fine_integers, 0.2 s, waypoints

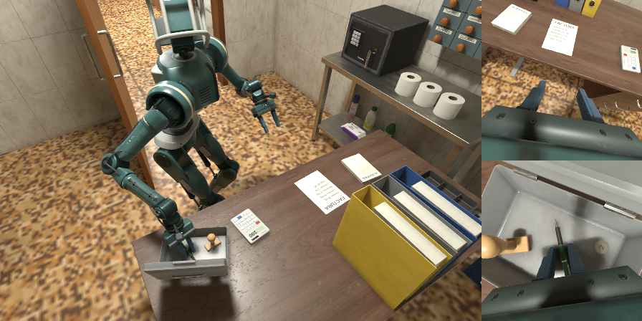R 215 -574 751, 36 -23 -90, -55 -83 -1, 24. L 401 53 909, 53 -41 -74, -62 -79 0, 60. Camera 578 -1020 1778, -21 67 -71, 96 28 -3
21506,-57390,75128,28281,-8524,6420,2381,40085,5304,90901,25794,-8934,10030,6038

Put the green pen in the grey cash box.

21508,-57388,75685,28276,-8522,6431,2381,40061,5307,90919,25794,-8934,10029,6038
